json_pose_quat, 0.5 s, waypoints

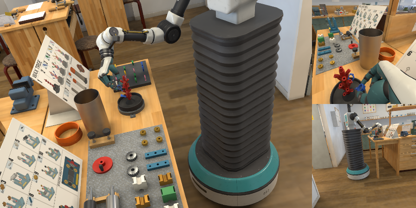R 560 -118 955, -21 53 -82, 93 36 0, 7, tips 15 31 124, 15 63 125, 6 44 68, -10 41 61, -22 40 55. Base. Camera 897 952 1657, -34 -72 -60, -83 53 -16
{"arm": {"position": [0.560, -0.118, 0.955], "rotation": [0.248, -0.541, -0.785, -0.169], "gripper": 0.007, "thumb": [0.015, 0.031, 0.124], "index": [0.015, 0.063, 0.125], "middle": [0.006, 0.044, 0.068], "ring": [-0.010, 0.041, 0.061], "little": [-0.022, 0.040, 0.055]}, "base": [0.000, 0.000, 0.000]}

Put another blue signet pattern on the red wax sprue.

{"arm": {"position": [0.558, -0.116, 0.952], "gripper": 0.000, "thumb": [0.015, 0.034, 0.123], "index": [0.016, 0.060, 0.124], "middle": [0.006, 0.044, 0.069], "ring": [-0.010, 0.040, 0.062], "little": [-0.021, 0.040, 0.055]}}
